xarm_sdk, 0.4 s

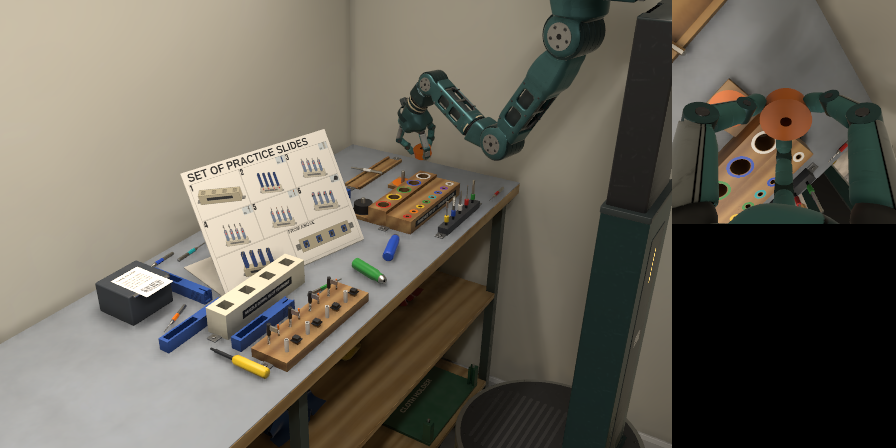R 537 -165 104, -3 -34 -94, -94 -30 14, 43, tips 0 -29 151, 26 15 152, -26 15 151. Base. Camera -438 1646 922, 52 -72 -46, -82 -57 -2
arm.set_servo_cartesian([537.0, -165.5, 104.0, 171.3, -18.3, -69.4])
arm.set_gripper_position(247)
arm.move_thumb(0.0, -28.9, 151.4)
arm.move_index(26.3, 15.2, 151.6)
arm.move_middle(-25.9, 15.0, 151.2)
base.move(0.0, 0.0, 0.0)

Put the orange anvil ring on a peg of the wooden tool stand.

arm.set_servo_cartesian([566.2, -110.2, 80.5, 179.9, -1.3, -88.4])
arm.set_gripper_position(161)
arm.move_thumb(0.0, -7.5, 142.3)
arm.move_index(-2.0, -1.4, 136.4)
arm.move_middle(2.1, 2.0, 137.2)
